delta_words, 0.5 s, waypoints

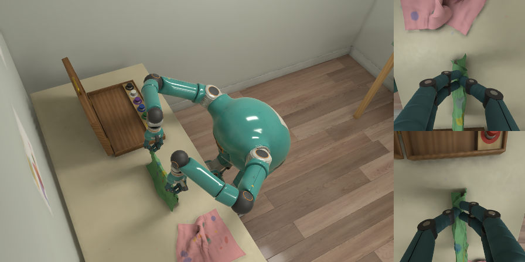R -105 1412 1014, -6 100 -3, 88 6 47, 0, tips 0 -7 146, 12 7 147, -12 6 147. L 10 1410 791, -5 100 -3, -89 -5 -45, 0, tips 0 8 145, 12 -5 147, -12 -5 147. Base. Camera 1554, 6 78 62, 100 -8 0

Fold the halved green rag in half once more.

R left 82 up 49 near 22 tipnear 6 tipleft 11t500507497i500495498m500494498 L left 79 up 49 near 20 tipnear 6 ccw 1 tipleft 11t500494498i500503498m500504498 B500500500
